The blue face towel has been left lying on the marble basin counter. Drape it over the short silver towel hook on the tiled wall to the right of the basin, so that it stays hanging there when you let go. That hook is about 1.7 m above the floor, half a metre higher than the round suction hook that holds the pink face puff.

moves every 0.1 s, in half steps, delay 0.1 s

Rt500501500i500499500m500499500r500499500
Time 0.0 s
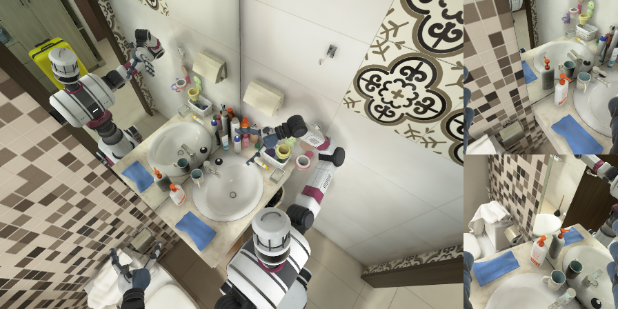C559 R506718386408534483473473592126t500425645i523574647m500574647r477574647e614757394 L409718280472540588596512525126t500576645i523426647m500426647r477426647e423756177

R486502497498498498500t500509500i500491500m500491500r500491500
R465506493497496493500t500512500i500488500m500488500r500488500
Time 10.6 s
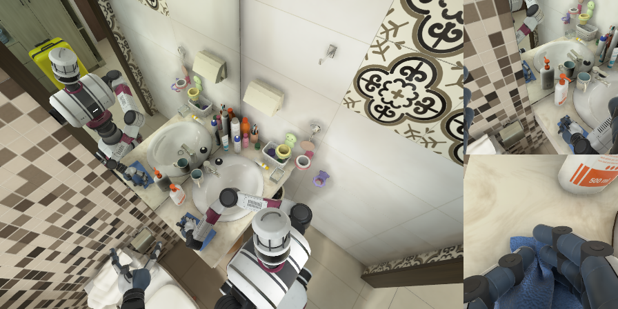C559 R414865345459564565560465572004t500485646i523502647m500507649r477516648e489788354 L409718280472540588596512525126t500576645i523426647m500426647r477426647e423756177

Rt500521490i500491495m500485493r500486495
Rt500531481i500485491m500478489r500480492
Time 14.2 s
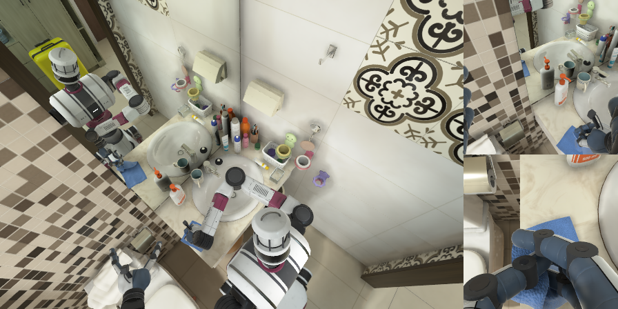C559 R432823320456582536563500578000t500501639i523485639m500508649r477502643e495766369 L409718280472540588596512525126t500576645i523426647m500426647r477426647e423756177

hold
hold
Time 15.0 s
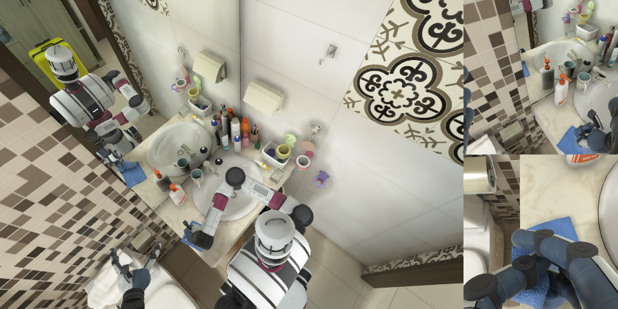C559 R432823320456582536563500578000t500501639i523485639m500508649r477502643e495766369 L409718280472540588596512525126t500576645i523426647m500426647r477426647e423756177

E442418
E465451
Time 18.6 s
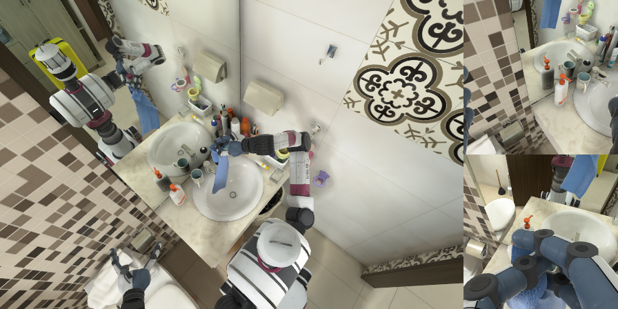C559 R478712386419548534533490594000t500502639i523485639m500508649r477498641e571738402 L409718280472539588596512525126t500576645i523426647m500426647r477426647e423756177

R558442566518520517500
R561444564518522517500
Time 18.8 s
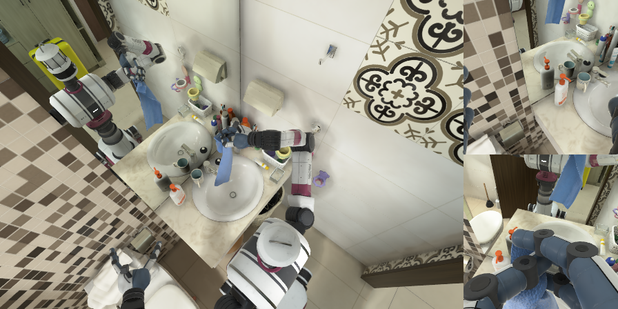C559 R484706394419540542540486591000t500502639i523485639m500508649r477498641e576739402 L409718280473540588596512525126t500576645i523426647m500426647r477426647e423756177

R563444561518526517500
R562444559518528517500
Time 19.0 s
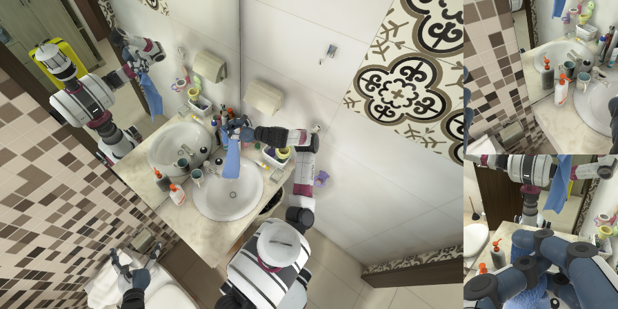C559 R491699401420532551548483586000t500502639i523485639m500508649r477498641e581739401 L409718280472539588596512525126t500576645i523426647m500426647r477426647e423756177

R563446553519530517500
R565450551518530517500m500474487e524504495
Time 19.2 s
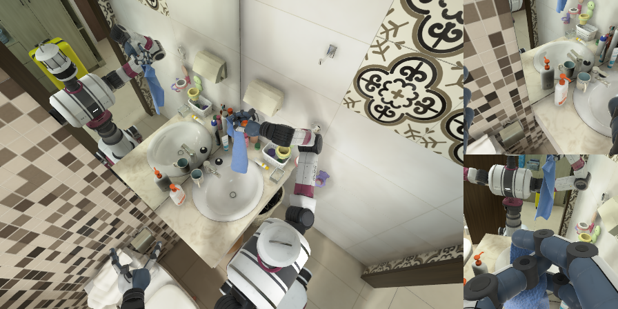C559 R498693407424524561558481579000t500502639i523485639m500508649r477498641e585739400 L409718280472539588596512525126t500576645i523426647m500426647r477426647e423756177

R564452547517532515500e518506499
R561454543517532515500
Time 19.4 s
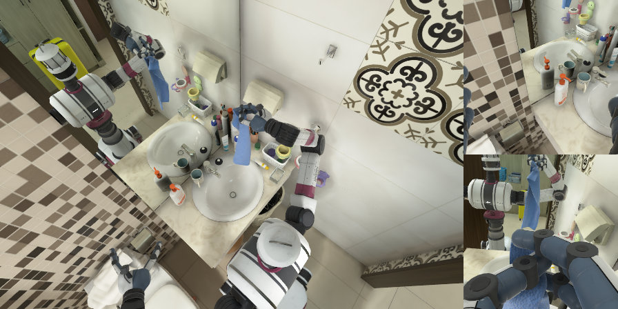C559 R505688413431515570568480571000t500502639i523485639m500508649r477497641e588740400 L409718280472539588596512525126t500576645i523426647m500426647r477426647e423756177

R560456535515532515500
R559458533515534515500t500517489
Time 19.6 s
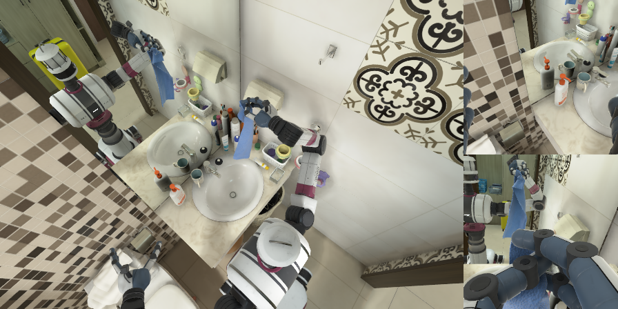C559 R513681418441505580578480559000t500502639i523485639m500508649r477497640e590739399 L409718280472540588596512525126t500576645i523426647m500426647r477426647e423756177

R559460533515534513500
R557460532515534513500
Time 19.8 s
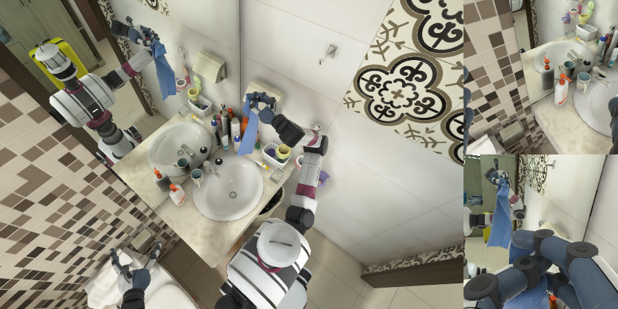C559 R518678421449500586584481550000t500502639i523485639m500509650r477497640e591739399 L409718280472539588596512525126t500576645i523426647m500426647r477426647e423756177

R556462528513534514500
R558464526513534514500t500517488r500497499
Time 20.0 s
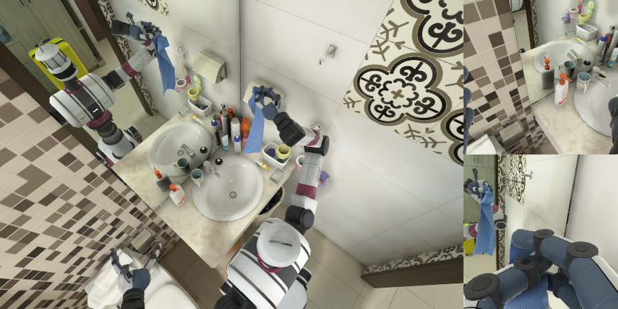C559 R525674424460493591591483539000t500502639i523485639m500509650r477497641e592739398 L409718280472540588596512525126t500576645i523426647m500426647r477426647e423756177

R555466524512534512500
R555466524512536512500
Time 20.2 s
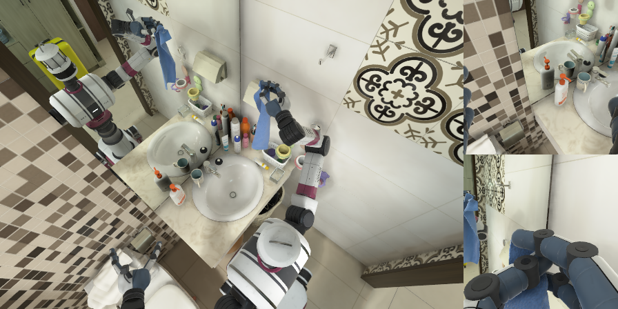C559 R531670427472487595595486527000t500503639i523485639m500509650r477497641e592738398 L409718280472539588596512525126t500576645i523426647m500426647r477426647e423756177

R555466522512536512500e494494499
R555466520512534512500e494498501
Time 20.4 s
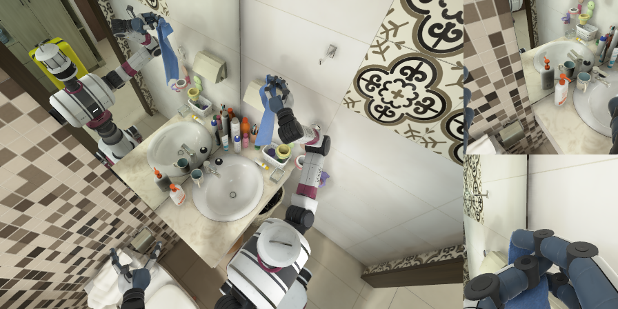C559 R538666430485482597599489513000t500503639i523485639m500509650r477497641e592737397 L409718280472540588596512525126t500576645i523426647m500426647r477426647e423756177

R550468519512532512500r500497499e492494500
R546472516512532510500
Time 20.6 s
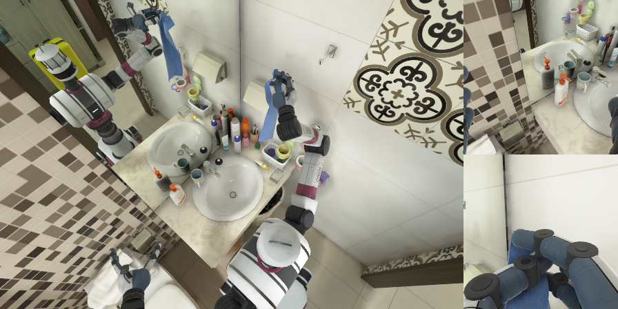C559 R544662432497477597600493501000t500503639i523485639m500509650r477496641e592737397 L409718280472540588596512525126t500576645i523426647m500426647r477426647e423756177

R539478511510526508500t500517488
R530482508507520507500
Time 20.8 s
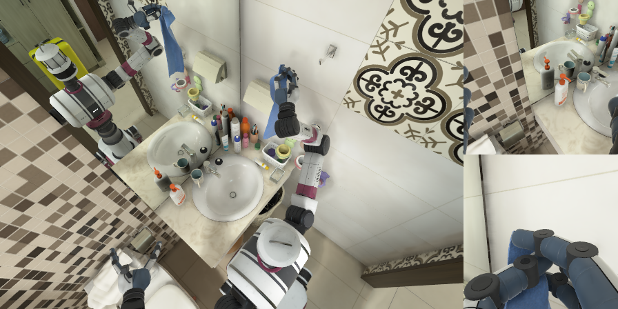C559 R549659433509473596599497490000t500503639i523485639m500509650r477496641e591736397 L409718280472540588596512525126t500576645i523426647m500426647r477426647e423756177

R522488506505514505500
R513492504503510504500r500497498
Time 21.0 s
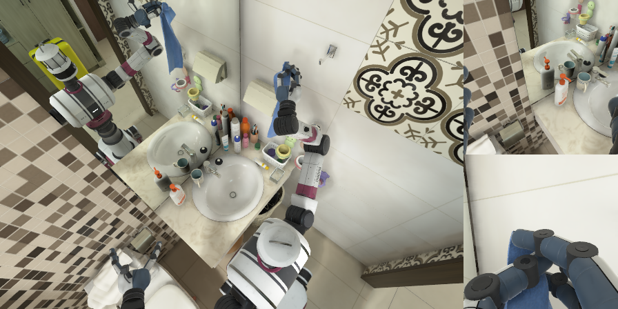C559 R553657434517471594598500483000t500503639i523485639m500509650r477496641e591735397 L409718280472539588596512525126t500576645i523426647m500426647r477426647e423756177

R507496503
hold
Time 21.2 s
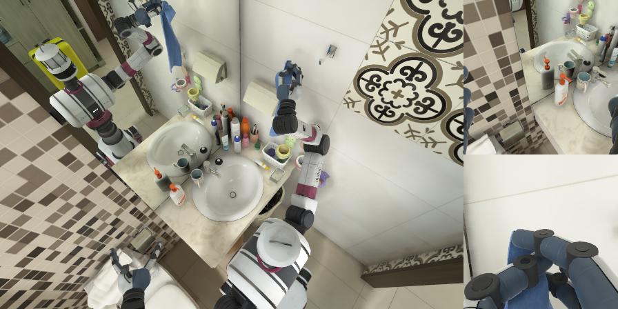C559 R553657434519471594598500480000t500503639i523485639m500509650r477496641e590735397 L409718280472540588596512525126t500576645i523426647m500426647r477426647e423756177

hold
hold
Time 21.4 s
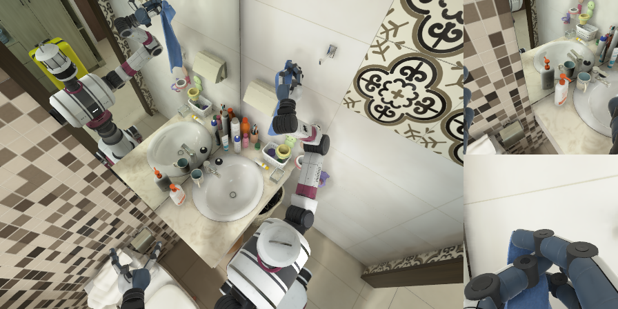C559 R553657434519471594598500480000t500503639i523485639m500509650r477496641e590735397 L409718280472540588596512525126t500576645i523426647m500426647r477426647e423756177

hold
hold
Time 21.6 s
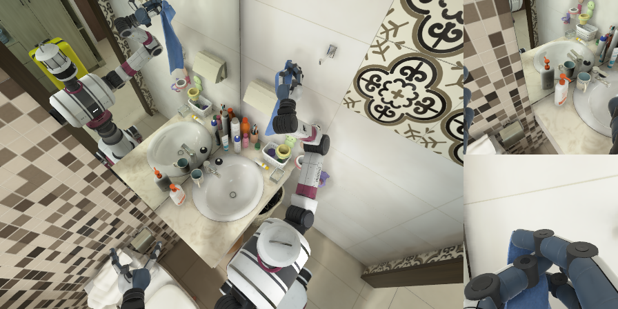C559 R553657434519471594598500480000t500503639i523485639m500509650r477496641e590735397 L409718280472540588596512525126t500576645i523426647m500426647r477426647e423756177

hold
hold
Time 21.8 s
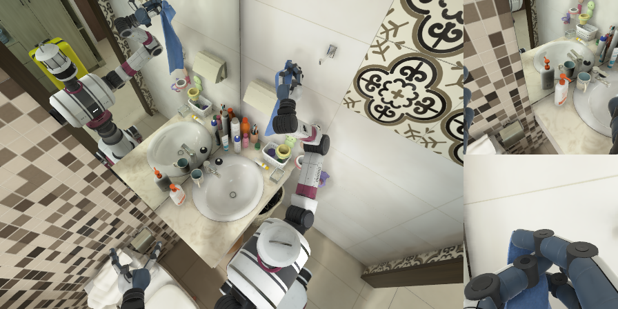C559 R553657434519471594598500480000t500503639i523485639m500509650r477496641e590735397 L409718280472540588596512525126t500576645i523426647m500426647r477426647e423756177

hold
hold
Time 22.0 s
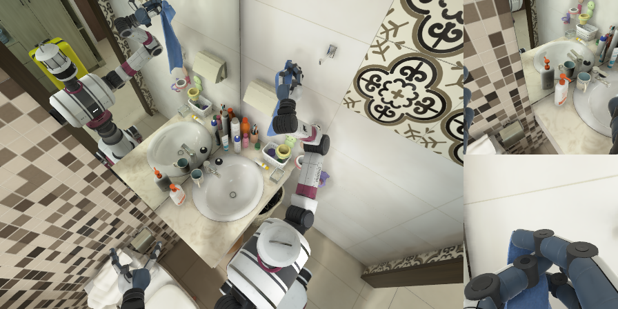C559 R553657434519471594598500480000t500503639i523485639m500509650r477496641e590735397 L409718280472540588596512525126t500576645i523426647m500426647r477426647e423756177

hold
hold
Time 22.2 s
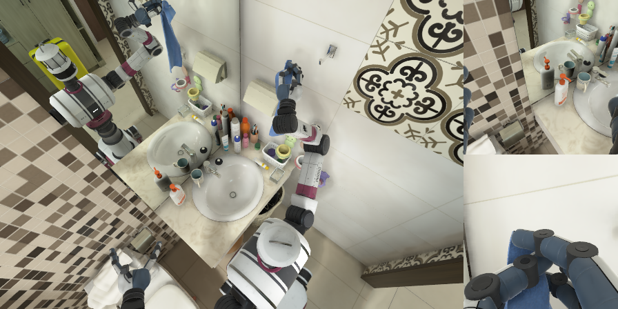C559 R553657434519471594598500480000t500503639i523485639m500509650r477496641e590735397 L409718280472540588596512525126t500576645i523426647m500426647r477426647e423756177

hold
hold
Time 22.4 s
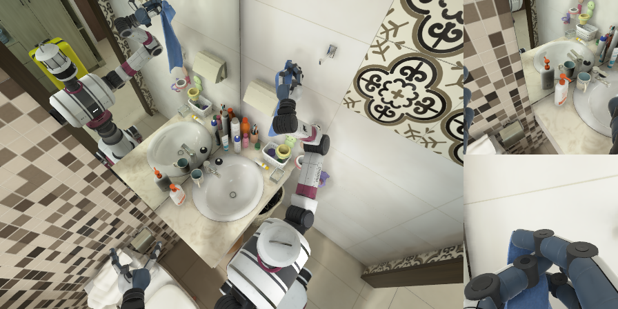C559 R553657434519471594598500480000t500503639i523485639m500509650r477496641e590735397 L409718280472540588596512525126t500576645i523426647m500426647r477426647e423756177

hold
hold
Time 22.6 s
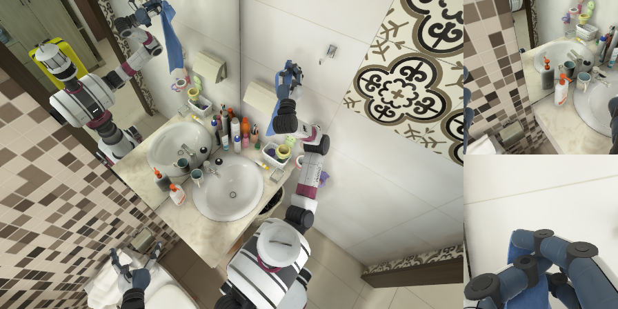C559 R553657434519471594598500480000t500503639i523485639m500509650r477496641e590735397 L409718280472540588596512525126t500576645i523426647m500426647r477426647e423756177

hold
hold
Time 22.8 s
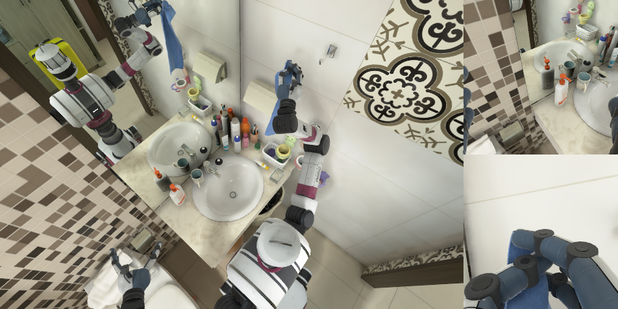C559 R553657434519471594598500480000t500503639i523485639m500509650r477496641e590735397 L409718280472540588596512525126t500576645i523426647m500426647r477426647e423756177

hold
hold
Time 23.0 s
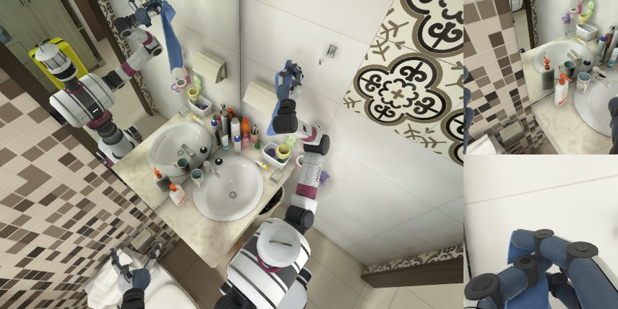C559 R553657434519471594598500480000t500503639i523485639m500509650r477496641e590735397 L409718280472540588596512525126t500576645i523426647m500426647r477426647e423756177

hold
hold
